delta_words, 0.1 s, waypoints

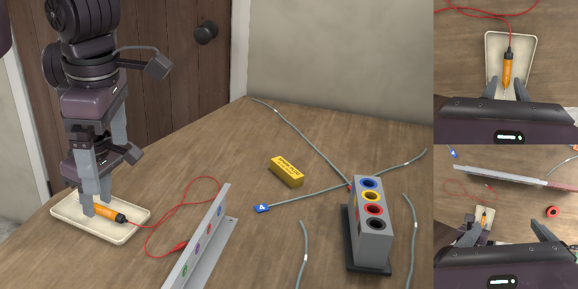R -151 352 518, 0 100 0, -12 0 -99, 110. L -224 551 663, -7 100 4, -49 0 -87, 36. Base. Camera 578, 0 53 84, 100 0 0

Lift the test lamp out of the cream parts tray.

R up 1 away 1 tipaway 0 L down 7 tipaway 0 B500500500
